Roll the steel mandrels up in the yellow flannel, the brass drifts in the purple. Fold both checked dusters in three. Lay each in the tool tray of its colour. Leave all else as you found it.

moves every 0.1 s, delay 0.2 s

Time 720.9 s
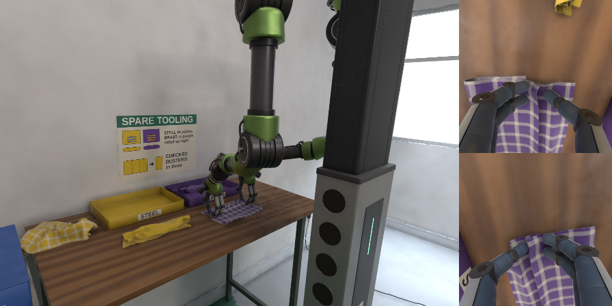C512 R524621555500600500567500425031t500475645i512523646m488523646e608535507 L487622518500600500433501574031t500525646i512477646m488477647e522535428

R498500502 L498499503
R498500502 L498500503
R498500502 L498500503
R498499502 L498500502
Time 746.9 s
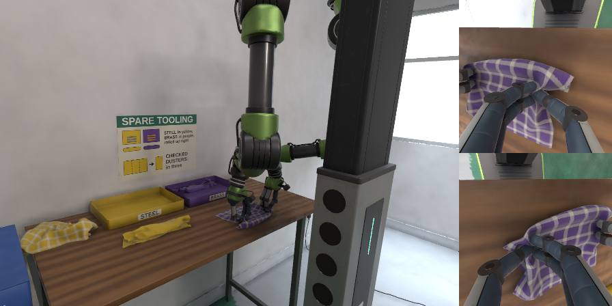C512 R545619527475594477430466437000t500490644i512501646m488502646e624532503 L518619503526594523430534437000t500505645i512493646m488494646e520534419

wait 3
Rt500520489i500485492m500486492 Lt500479487i500517492m500516492
Rt500508495i500499497m500499497 Lt500493495i500505497m500504497
Rt500494500i500513500m500513500 Lt500510500i500492500m500491500
Rt500489501i500517501m500517501 Lt500516501i500487501m500487501
Rt500486502i500519501m500518502 Lt500517501i500486501m500486501
Rt500492501i500511501m500510501 Lt500510501i500492501m500492501
Rt500497501i500504501m500503501 Lt500503500i500497500m500497500
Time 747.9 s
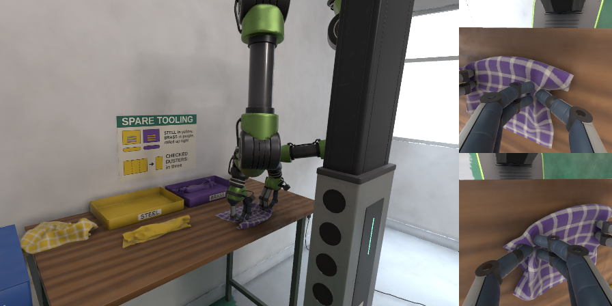C512 R545619527475594477430466437013t500484644i512513646m488514646e624532503 L518619502526594522430534437014t500516645i512485646m488485646e520534419

hold
Rm500499500 Lt500499500
Rt500501500
hold
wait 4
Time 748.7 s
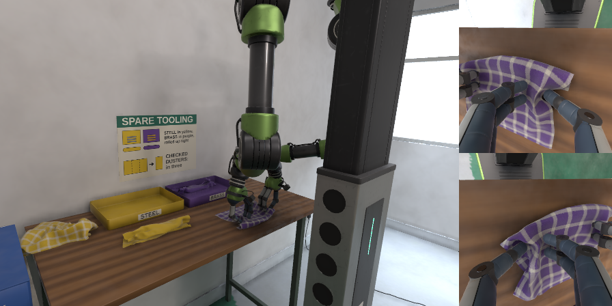C512 R545619527475594477430466437024t500479646i512520647m488520647e624532503 L518619503526594523430534437024t500521645i512480647m488480646e520534419

hold
R500489501500499500500 L499489500501501500500
R500479502500497500500 L497479500501503500500
R498475505501494500500 L495475501500507501500
R497478507501490500500 L493478503500511501500
R496483509502486499500 L492484504499514502500
R495487510503483499500 L490487506500517503500
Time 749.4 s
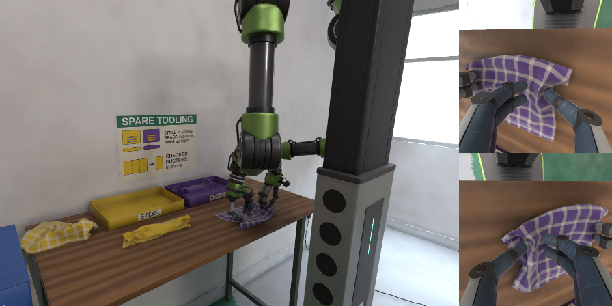C512 R545614528476594476432466435024t500479646i512520647m488520647e625532502 L517613503526594522427534440024t500521645i512480647m488480646e520533418

R494490510504480499500 L490490506499520505500
R494492510505478499500 L490492507499522506500
R494494510506477498500 L490493507499523507500
R494494510507477498500 L490495507499523507500
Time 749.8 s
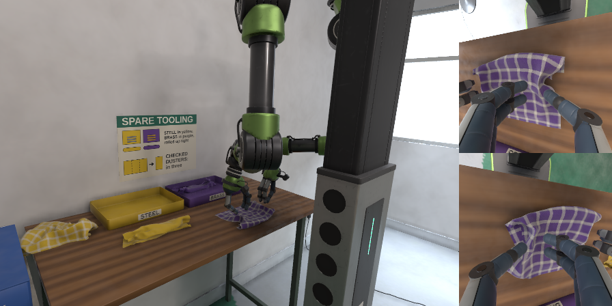C512 R543609532482595475448469420024t500479646i512520647m488520647e623533503 L513609505527595515415531458024t500521645i512480647m488480646e521534420

R494495510507476498500 L490495507498524507500
R493496510507476498500 L490496507498524507500
R493497511506476497500 L490497508498524506500
R493498511506477497500 L490498508498523506500
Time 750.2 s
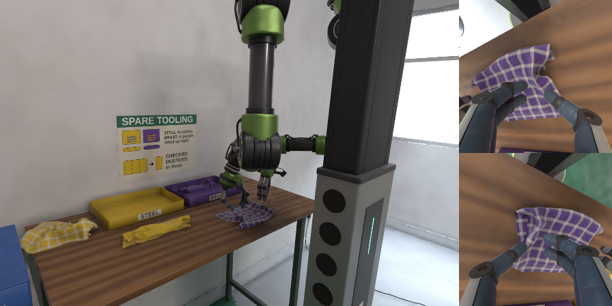C512 R541608535491597478470476408024t500479646i512520647m488520647e621533504 L510608507522597507405523481024t500521645i512480647m488480646e520534422

R493499511505478497500 L489499508498521504500
R493500511504479498500 L489499507498520503500
R493500511503479498500 L489500507498520502500
R493500511503479499500 L489500507499521503500
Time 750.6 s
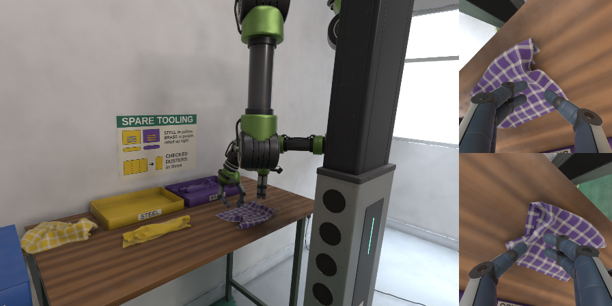C512 R539607539498598482491482402024t500479646i512520647m488520647e619534505 L507607509519598500402519502024t500521645i512480647m488480646e520535424

R493500511503478499500 L489501508499521503500
R493501511503478500500 L489501508500522503500
R493502511503477501500 L489501508501522504500
R493502511503477502500 L490502507502522504500
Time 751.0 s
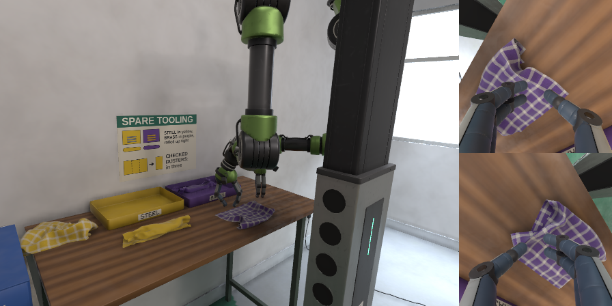C512 R537608543504599485514485402024t500479646i512520647m488520647e617534505 L503607512515599495404516524024t500521645i512480647m488480646e520535426

R493502512504477503500 L490503507503523504500
R493503512505478503500 L489504507504523505500
R493504511505478504500 L489504507505523505500
R493505511506479504500 L489504507505522505500
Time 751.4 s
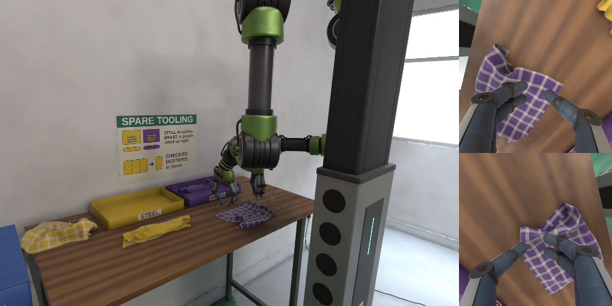C512 R535608547506599489538488408024t500479646i512520647m488520647e617534504 L500608515510599493413512547024t500521645i512480647m488480646e521535426

R494505510505481505500 L490504507505520505500
R495504509505483505500 L491504507505517505500
R496503507504487504500 L493504505504513504500
R497502505503491503500 L495503503503509503500
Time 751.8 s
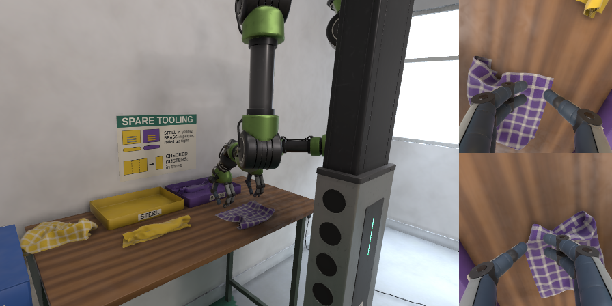C512 R533610551503600496558495419024t500479646i512520647m488520647e617534503 L496610517504600497426505567024t500521645i512480647m488480646e521534424

R498501503502495502500
hold
R500500500 L500500500501501500500
hold
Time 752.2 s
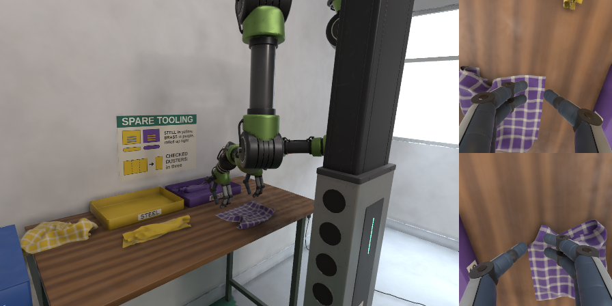C512 R531611553500600500566499425024t500479646i512520647m488520647e618534502 L494611519500600499433501574024t500521645i512480647m488480646e522534424

hold
hold
R498500496 L501501499
R495500493 L502503499
R491501489 L503506500
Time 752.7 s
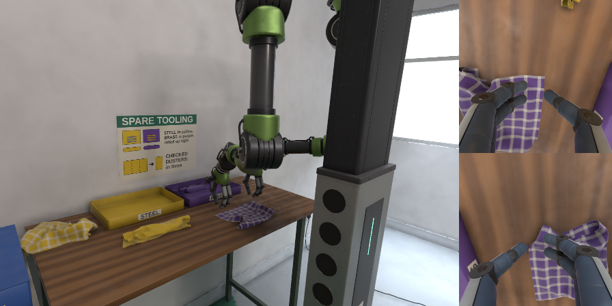C512 R531611553500600500567500425024t500479646i512520647m488520647e618534502 L494611519500600500433500575024t500521645i512480647m488480646e522534423

R489503487500499501500 L503508500
R488505486 L503509501
R488507486 L503510500
R489508487500500500500 L503510500
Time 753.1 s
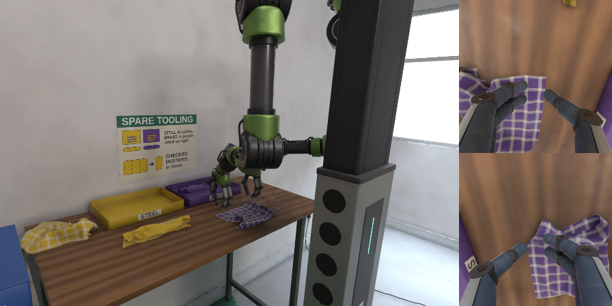C512 R528612550500600500567500426024t500479646i512520647m488520647e617534504 L495613519500600500433500575024t500521645i512480647m488480646e522534424

R490509488 L502510500
R491510489 L502510500
R492512490500501500500 L501510500
R494513492 L501509500
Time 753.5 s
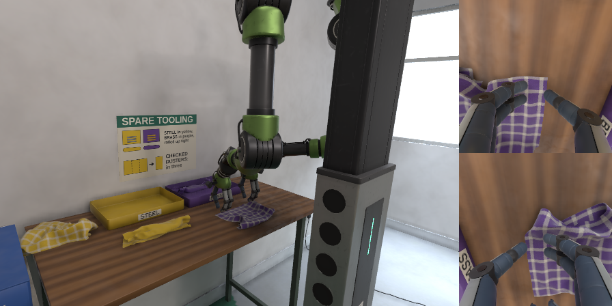C512 R525614546500600500567500426024t500479646i512520647m488520647e615534506 L495616519501600500433500575024t500521645i512480647m488480646e521535425

R495513494 L501508499
R496511496500500500500 L501506499
R498509497 L501505499
hold
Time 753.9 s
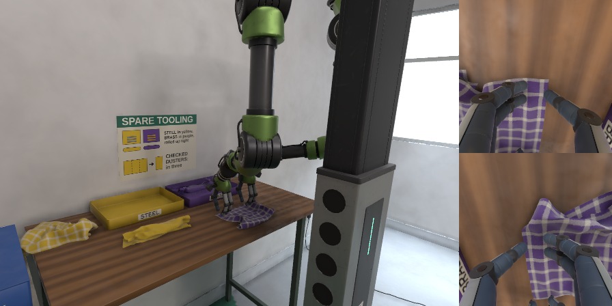C512 R522619544500600500566500425024t500479646i512520647m488520647e612535507 L496619519500600500433500575024t500521645i512480647m488480646e521535426

hold
hold
hold
R500501500 L501501499
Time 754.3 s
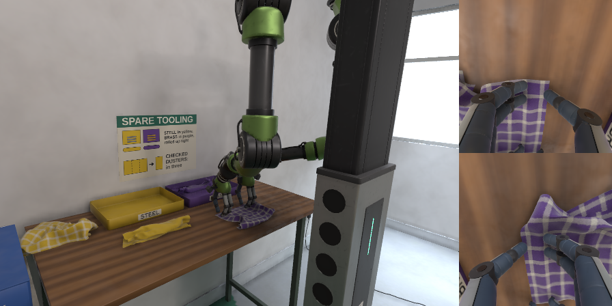C512 R522620543500600500567500425024t500479646i512520647m488520647e612535508 L496620519501600500433500575024t500521645i512480647m488480646e521535426

R500503500 L501502499
R501504500 L501503499
R501504499 L500503499
R501503499 L500504499
R500503499
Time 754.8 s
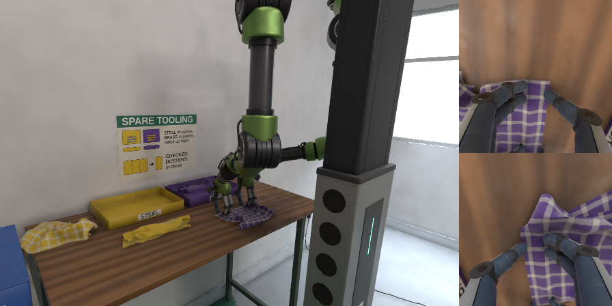C512 R522622543500600500567500425024t500479646i512520647m488520647e611535508 L496621519501600500433500575024t500521645i512480647m488480646e521535426

L501502500
L501501500
hold
Ri500501500
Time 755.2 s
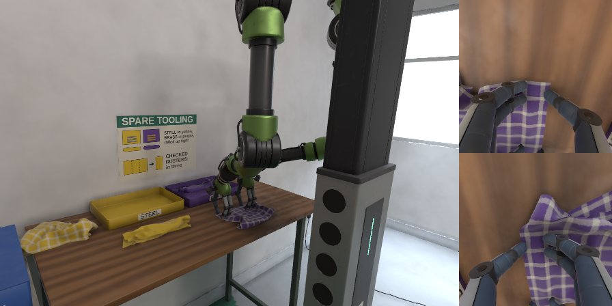C512 R522622543500600500567500425023t500479646i512520646m488520646e611535508 L496622519500600500433500575024t500521645i512480647m488480646e521535427

hold
Rm500501500
Rt500505500i500495500m500496500 Lt500495500i500505500m500505500
hold
Rt500505500m500496500 Lt500495500i500505500m500505500
Rt500505500i500495500m500496500 Lt500495500i500505500m500505500
Rt500505500m500496500 Lt500495500i500505500m500505500
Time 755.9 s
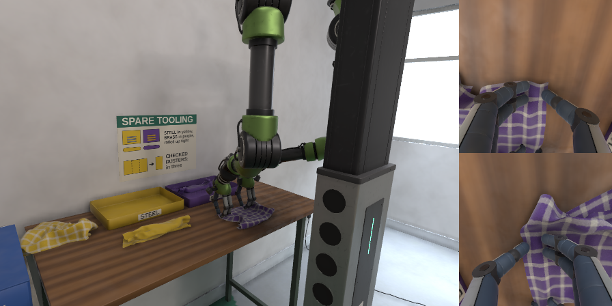C512 R522622543500600500567500425015t500483646i512516646m488516646e611535508 L496622519500600500433500575015t500516645i512484647m488484647e521535427

Rt500505500i500495500m500496500 Lt500495500i500505500m500505500
Rt500506500i500495500m500495500 Lt500495500i500505500m500505500
Rt500506500i500495500m500495500 Lt500495500i500505500m500505500
Rt500507499i500499499m500495500 Lt500495500i500506500m500505500
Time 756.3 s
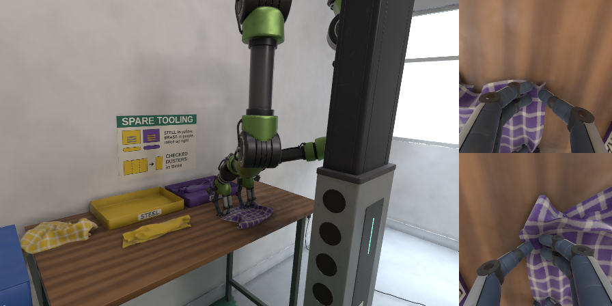C512 R522622543500600500567500425007t500488646i512514647m488512646e611535508 L496622519500600500433500575005t500511645i512489647m488489647e521535427

Rt500502499m500495500 Lt500495500i500506500m500506500
Rm500495500 Lt500499500i500506500m500506500
Rm500494499 Li500508499m500508499
Ri500501500m500493499 Lt500494497i500506497m500506497
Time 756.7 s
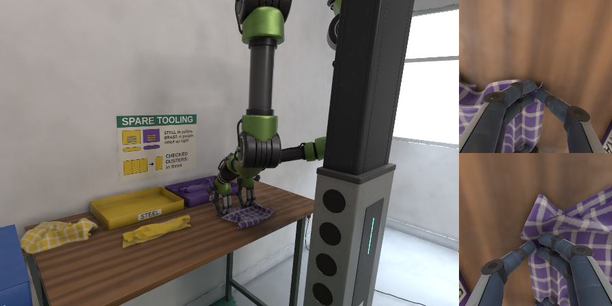C512 R522622543500600500567500425003t500490646i512513646m488508647e611535508 L496622519500600500433500575000t500509646i512492648m488492648e521535427

Lt500483492i500513493m500513493
Rm500496499 Lt500475487i500519490m500518490
Rt500511495i500494498m500492496 Lt500474485i500520489m500520489
Rt500520490i500486495m500485492
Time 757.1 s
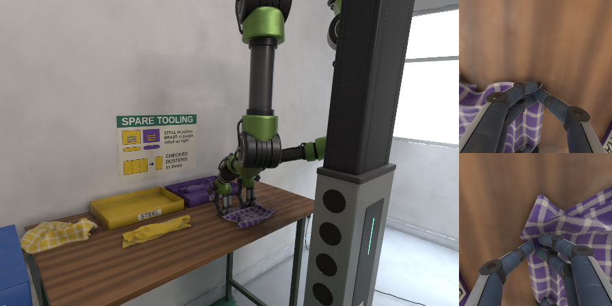C512 R522622543500600500567500425003t500489646i512513646m488506647e611535508 L496622519501600500433500575000t500506645i512495647m488496647e521535427

Rt500526485i500482492m500480489 Lt500477486
Rt500523486
hold
R501501500i500494497
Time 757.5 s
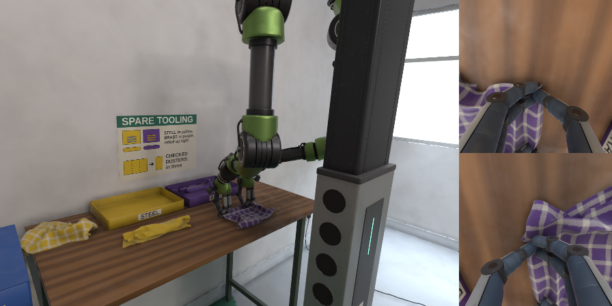C512 R522622543500600500567500425000t500494644i512501641m488506647e611535508 L496622519501600500433500575000t500505644i512495647m488496646e521535427

L500502499
hold
R501501499
L501502499
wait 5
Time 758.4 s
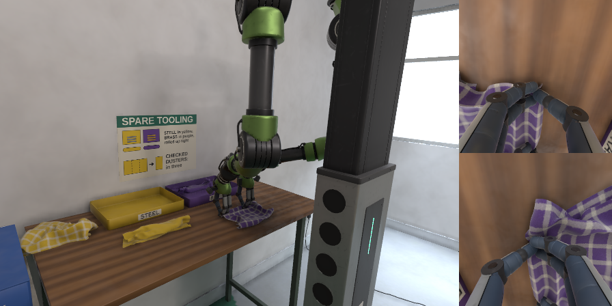C512 R522622543500600500567500425000t500494644i512501641m488506647e611535508 L496622520501600500433500575000t500505644i512495647m488496646e521535427

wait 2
R501497500 L500500499
R501494500 L500497499
R501488499 L501494498
R501484499 L501490498
R501481498 L501488498
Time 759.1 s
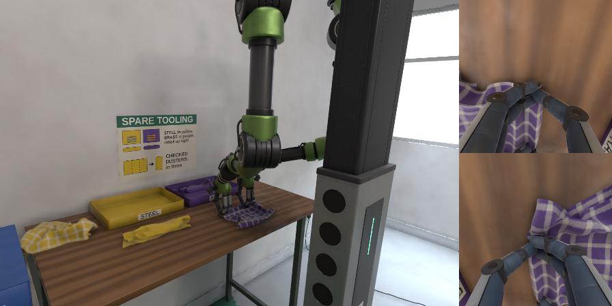C512 R522621543500600500567500425000t500495644i512501641m488506647e611535508 L496621520501600500433500575000t500505644i512495647m488496646e521535427

R501480498 L501487498
R501479498t500521488 L501487498
R501479499 L501487499
R501479499 L501487499
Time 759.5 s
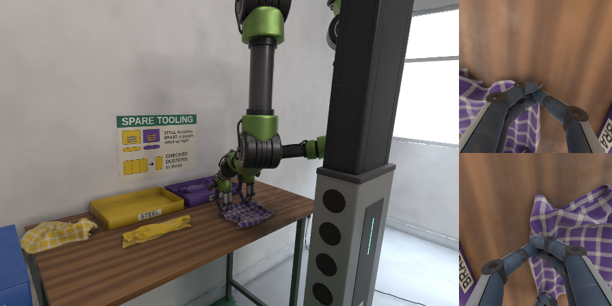C512 R522615542500600500567500425000t500495644i512501641m488506647e613535507 L496617519501600500433500575000t500505644i512495647m488496646e521535425

R500480499 L500487499
R500481499 L500488499
R500484499 L500489499
R501487499 L501491499
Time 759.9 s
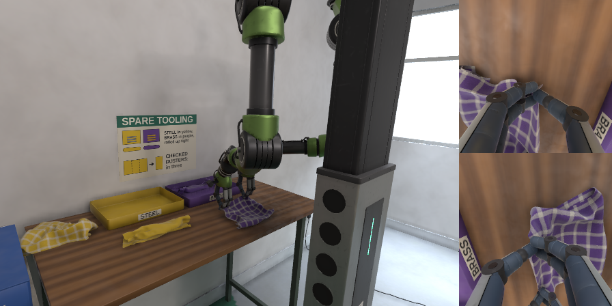C512 R521608542500600500567500425000t500495644i512501641m488506647e615534507 L496613519500600500433500575000t500505644i512495647m488496646e521534424

R501490499 L501494498
hold
hold
hold
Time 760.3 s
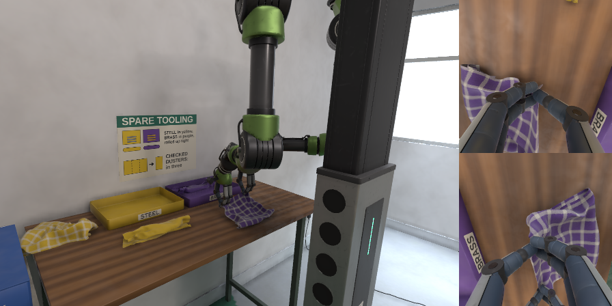C512 R521605542500600500567500425000t500495644i512501641m488506647e615534507 L496611519501600500433500575000t500505644i512495647m488496646e521534423

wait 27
R501503500 L500502498
R501506500 L500504497
R501511499 L500507495
R501515497 L500509493
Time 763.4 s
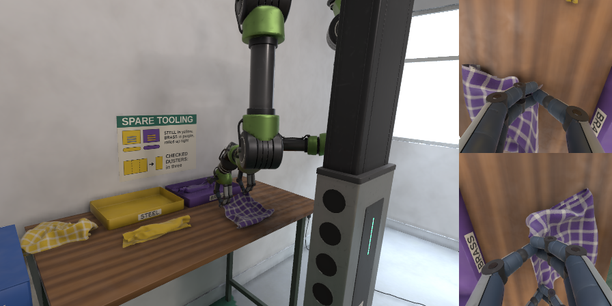C512 R522606542500600500567500426000t500495644i512501641m488506647e615534507 L496611519501600500433500575000t500505644i512495647m488496646e521534423

R501517495 L500509491
R501517494 L500509490
R502515492 L500508488
R502514490 L500507487
